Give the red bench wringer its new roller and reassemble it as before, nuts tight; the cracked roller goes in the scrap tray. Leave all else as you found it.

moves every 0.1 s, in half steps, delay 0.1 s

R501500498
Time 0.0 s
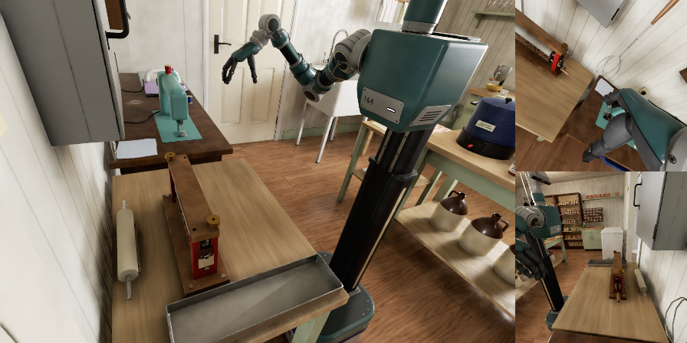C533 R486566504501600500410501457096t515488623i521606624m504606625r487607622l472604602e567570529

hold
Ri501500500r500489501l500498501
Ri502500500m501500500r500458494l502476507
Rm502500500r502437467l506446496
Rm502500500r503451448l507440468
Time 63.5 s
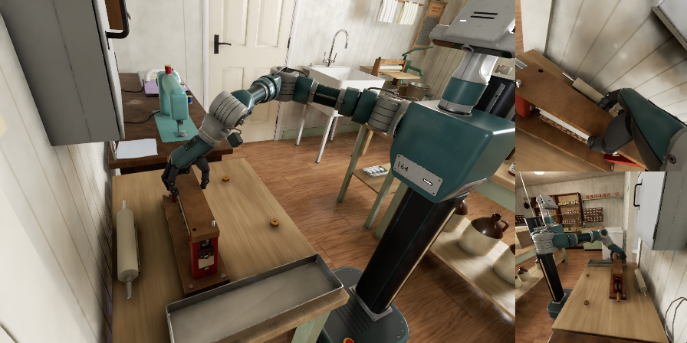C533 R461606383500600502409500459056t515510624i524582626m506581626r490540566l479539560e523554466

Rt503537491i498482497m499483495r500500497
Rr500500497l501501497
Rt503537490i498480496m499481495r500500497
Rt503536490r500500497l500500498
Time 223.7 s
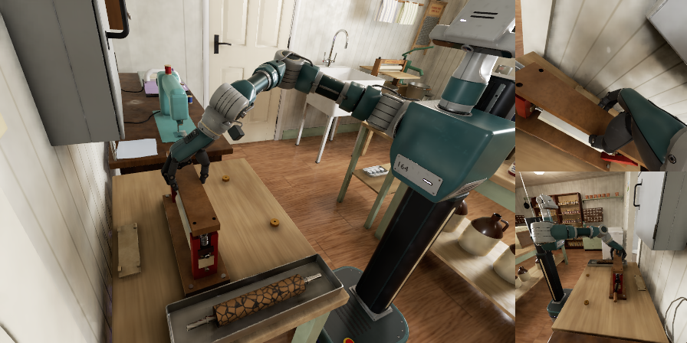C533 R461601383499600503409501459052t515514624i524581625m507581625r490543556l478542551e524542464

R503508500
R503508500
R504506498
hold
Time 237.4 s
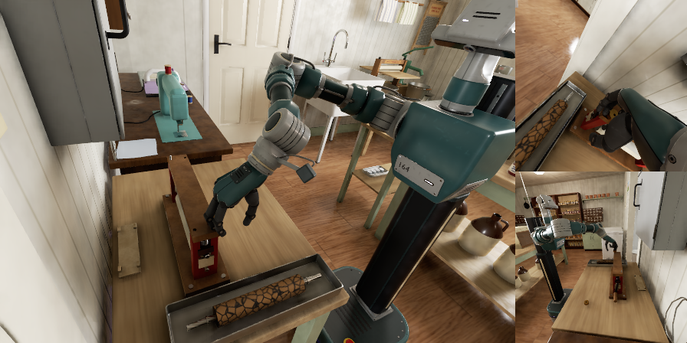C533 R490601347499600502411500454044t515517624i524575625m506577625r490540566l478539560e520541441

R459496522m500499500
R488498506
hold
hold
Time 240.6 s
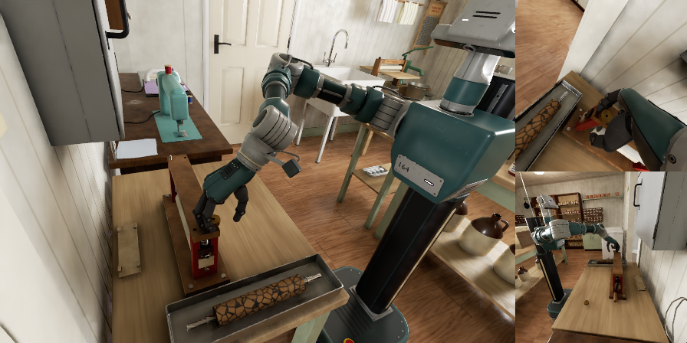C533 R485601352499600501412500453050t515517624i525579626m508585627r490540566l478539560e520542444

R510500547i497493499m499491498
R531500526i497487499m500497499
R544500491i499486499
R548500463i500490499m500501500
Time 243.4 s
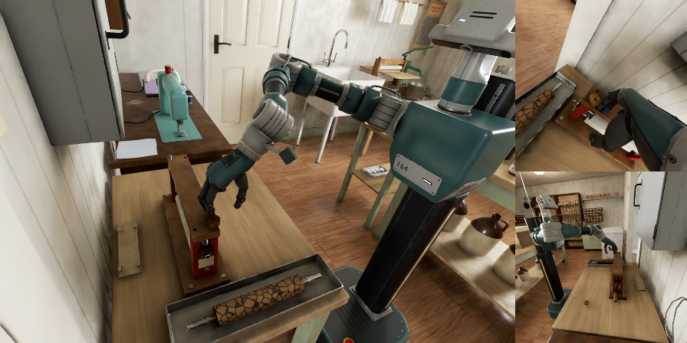C533 R487601362499600501411500454045t515517624i523578626m506575625r490540566l478539560e521543454

R542500437e494490445
R525502434i501502500
R504506438i501504501m503505502
R470510463i501504501m502508503
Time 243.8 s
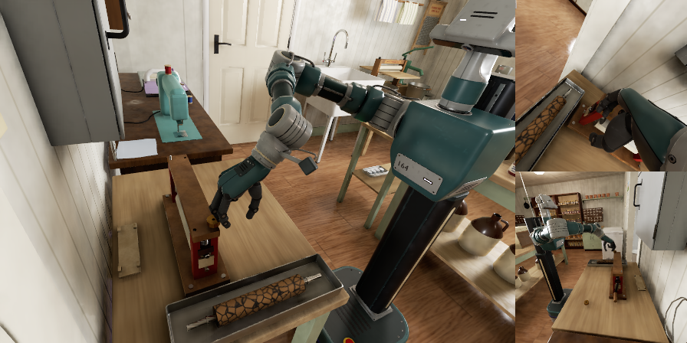C533 R493601350498600501411499454041t515517624i523573625m506573624r490540566l478539560e520540445

R444500501
R437494528m500500499
R454496528i500501500m498501500
R488498509
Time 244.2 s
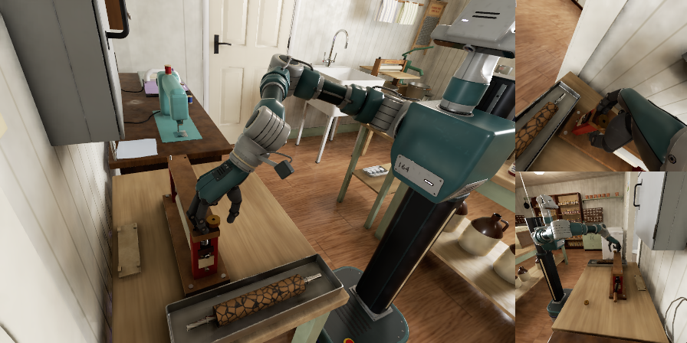C533 R481601351499600502411500454045t515517624i524576626m507577625r490540566l478539560e520542442

hold
Rm500499500
hold
hold
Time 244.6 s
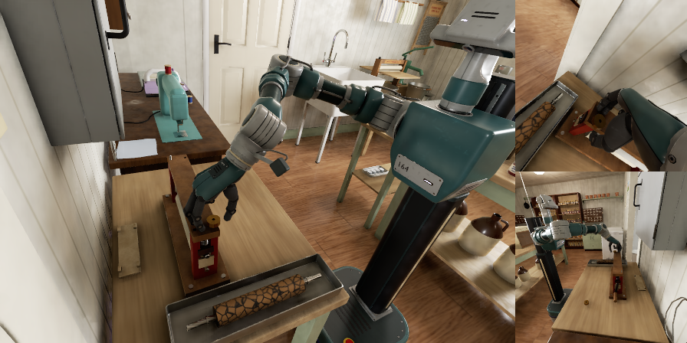C533 R481601351499600502411500454045t515517624i524577626m506577626r490540566l478539560e520543443

Rt500505501i500494500m500494500
hold
Ri500494500m500494500
Rt500505500i500494500m500494500
Rt500506500i500494500m500494500
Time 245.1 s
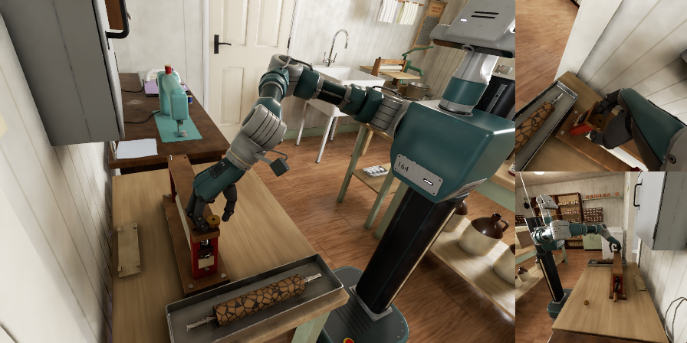C533 R481601351499600502411500454033t515521625i524570626m506570626r490540566l478539560e520543443

Rt500506500i500494500m500494500
Rt500506500m500499500
Rt500502499i500498499m500498499
Rt501514496i499493498m500492497r500500499l501500499
Rt502526490i498486495m500486494r500500497l501500497
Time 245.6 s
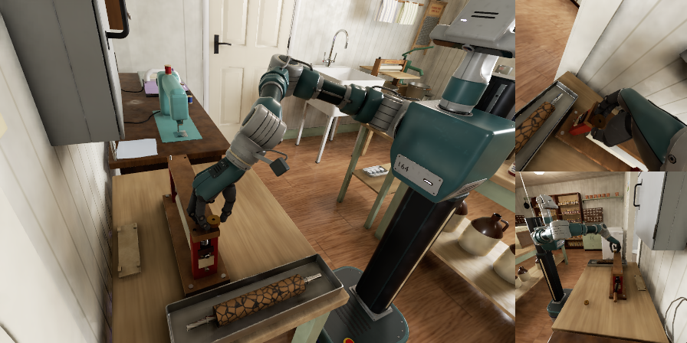C533 R481601351499600502411500454024t515527625i524565626m506566626r490540566l478539560e520543443

Rt504535485i497481493m499482491
Rm499482492r500500497l500500497
Rr500500497
R501498498t504533486l500500498
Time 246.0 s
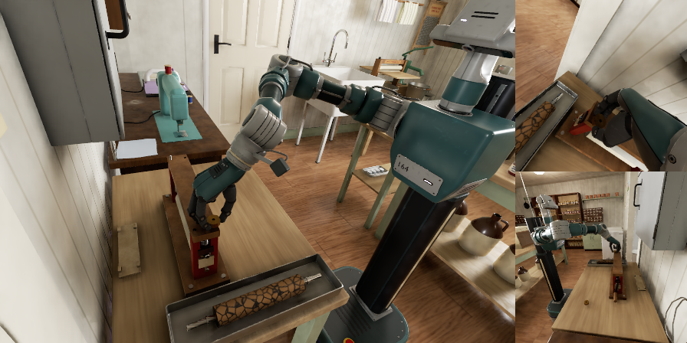C533 R481601351499600502411500454020t515530624i525564625m505564625r491540562l479540556e520543443

Rr500500497l501501498
hold
R501498498500502500500r500501497l500501498
R501498498500512500500
R503498500500522500500r499501498l500500498
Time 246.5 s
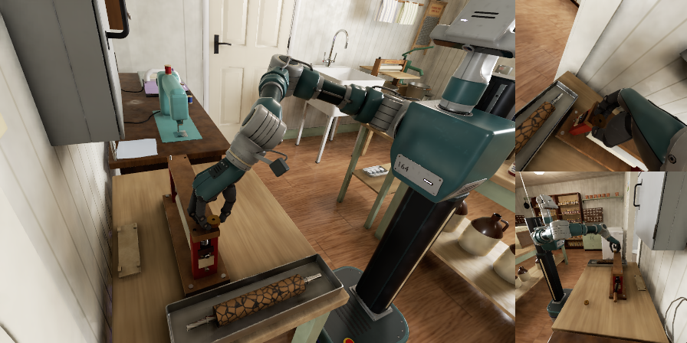C533 R481601351499600502411500454020t515529624i525563625m505564625r491540559l479541553e520543443

R503498500500528500500
R503498500502528501500
R502498501502528501500t507533486r500501499l500501499
R502498501500530500500
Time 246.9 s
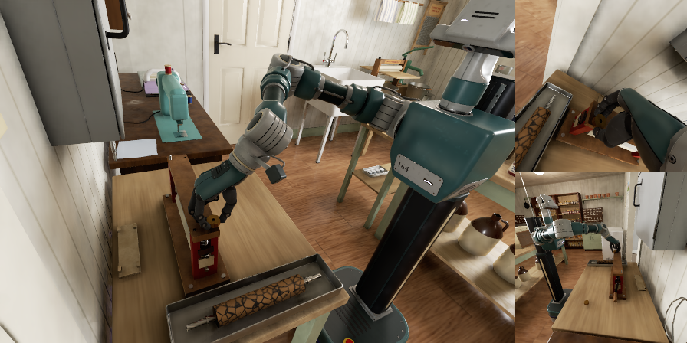C533 R481601351499600502404500473019t511530624i525563625m505565626r490541557l479541552e520542439

R502498501500530500500t510533486r500502499
R502498501500528500500
R502498501500520500500
R502498501500514500500t512533485
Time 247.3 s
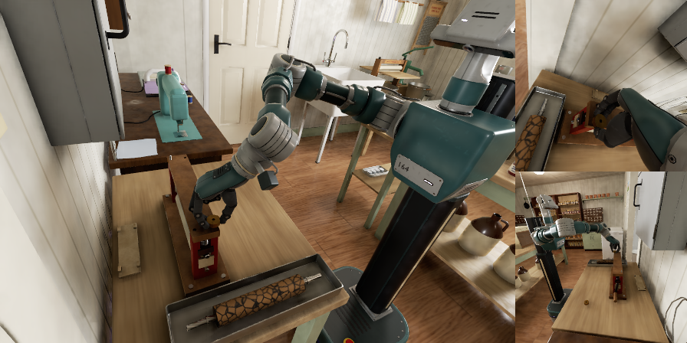C533 R481601350499600501400499493019t510530624i525562625m505565626r490543556l478542551e520541434

R502498501502510501500
R502498501502510501500
R502498501500512500500t513534486
R502498501500512500500
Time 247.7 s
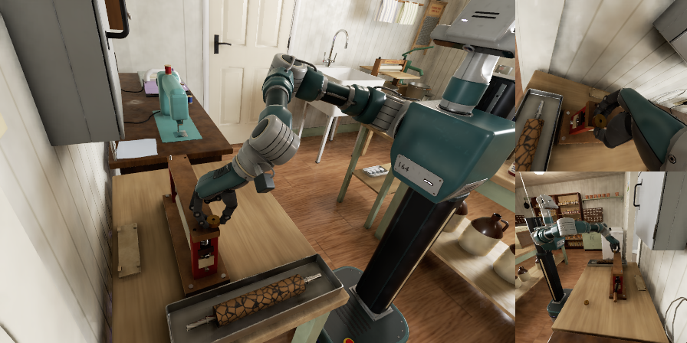C533 R481601350499600501400499500019t511529624i525562625m505565625r490543556l478542551e520541432

R502498501500510500500
R502498501500510500500
R502498501500510500500t514534485i495483494
R502498501501512498500
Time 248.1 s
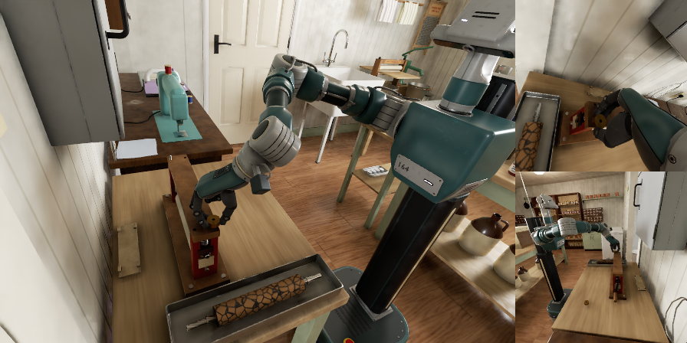C533 R481601351499600501400499506019t511529624i526562625m505565625r490543556l478542551e520541431

R503498500500500500500
hold
hold
hold
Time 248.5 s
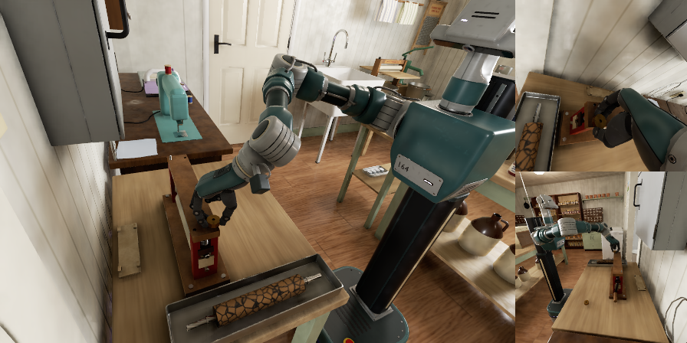C533 R481601351499600501400499507020t513529624i524563625m505565625r490543556l478542551e520541430

Rt514535485i496481493
Rt512530488i497484494m500484493
Rt506513497i499493498m500493498
Rt500499500i501500500m500501500
Rt500499500i500501500
Rt501499500i499502500m500502500
R503500500t501499500i499502500m500502500
Rt501496500i499504500m500504500
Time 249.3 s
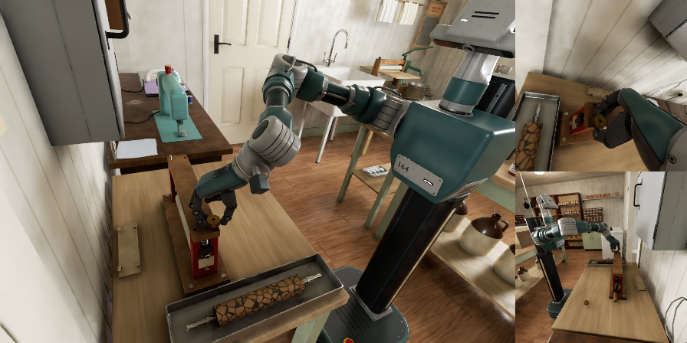C533 R481601351499600501400499508025t512526624i525566626m505567626r490543556l478542551e520541430

Rt502491500i499509500m500508500r500499502l500499501
Rt502493500i500507500m501505500r500498506l501498505
Rt502497500r500498505l500498504
Rr500497504l501498504
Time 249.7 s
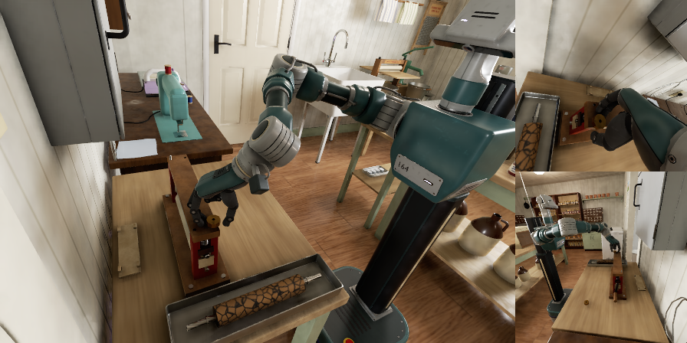C533 R481601351499600501400499508039t514519624i524573626m505574626r490542558l478540553e520541430

Rt501501500r500498503l501498503
Rr500499503
Rl500500502
R503494500
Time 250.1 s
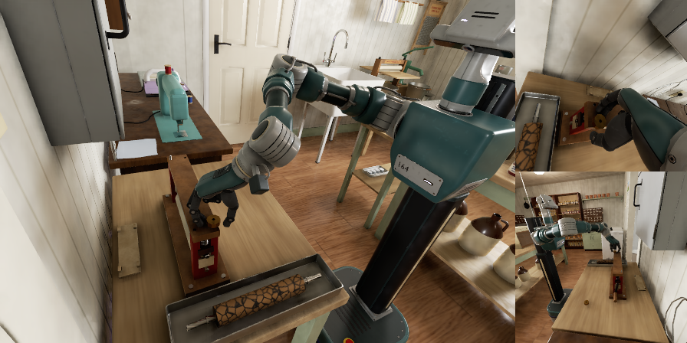C533 R481601351499600501400499508039t515519624i524574626m506574626r490539563l479538557e520541430

R503480500r500501501
R503464500r500501501l500501501
R502462507r500501501
R502472517500498500500r500500501
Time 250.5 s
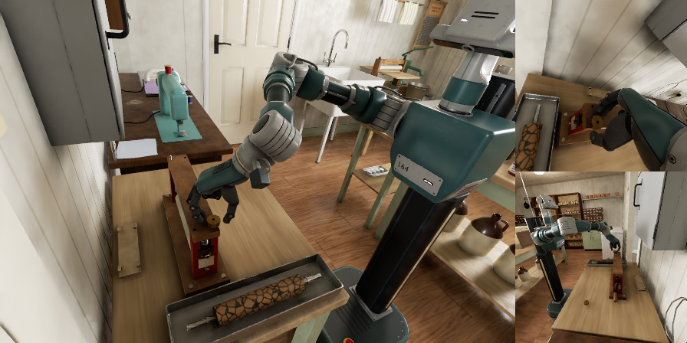C533 R481597351499600501400499508039t515520624i524574626m506574626r490540565l479538559e521539430

R502484544500496500500
R502494571500494500500
R499506592500490500500
R498516599500488500500
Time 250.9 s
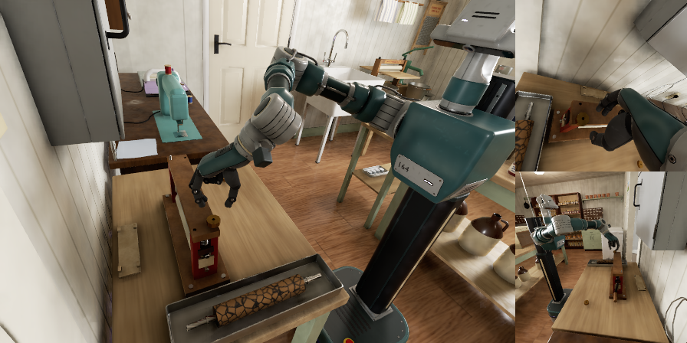C533 R481593360499600501400499505039t515520624i524574626m506574626r490540566l479539559e521537441

R500522600502488501500
R500524600502488501500
R500526600501486498500
R500530600501486498500
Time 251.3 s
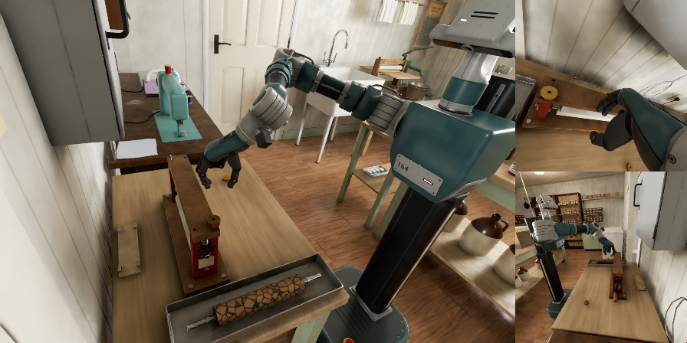C533 R480597379499600501400499497039t515520624i524574626m506574626r490540566l479539559e524541464

R500530600500484500500e547528598
R501532598500484500500e554530595
R500532597500484500500e558532589
R500536597501484498500
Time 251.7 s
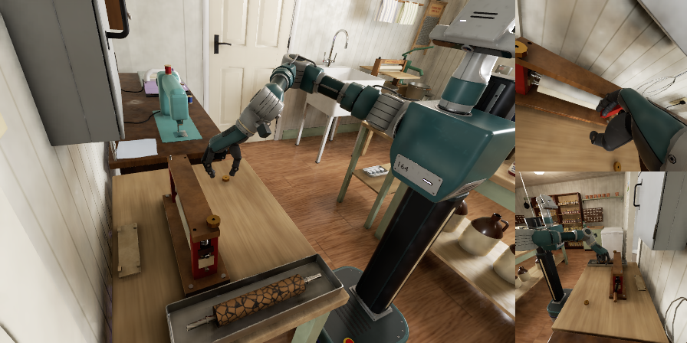C533 R480605405500600501401500484039t515520624i524574626m506574626r490540566l479539559e534548486

R500536597502486501500
R500540597502486501500
R498542596500486500500
R499544594500486500500
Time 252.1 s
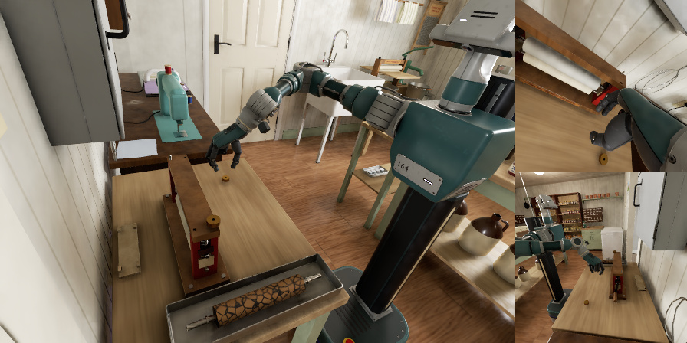C533 R480614427500600502404500472039t515520624i524574626m506574626r490540566l479539559e548556502

R498546593500486500500
R500550590500488500500
R500554583502490501500
R500558573502492501500
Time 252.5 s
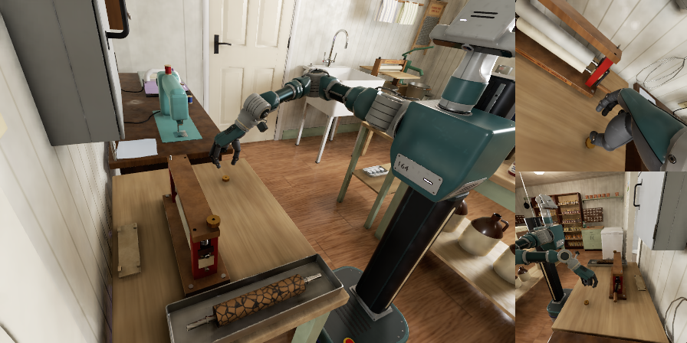C533 R480623445501600501407501464039t515520624i524574626m506574626r490540566l479539559e562561512

R500550550500494500500
R501538526500496500500
R501520508
R502506501
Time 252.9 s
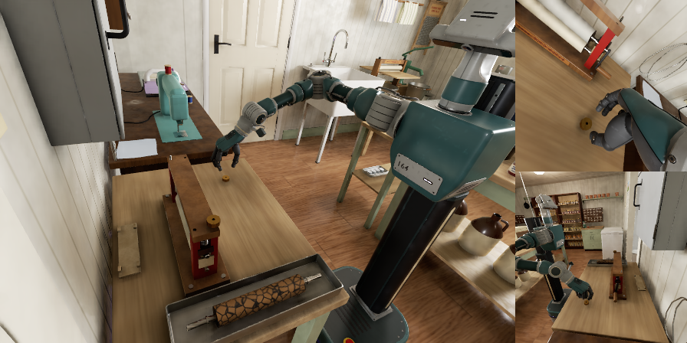C533 R480636459501600502409501458039t515520624i524574626m506574626r490540566l479539559e566563514

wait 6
R504498498
hold
R504498498
hold
hold
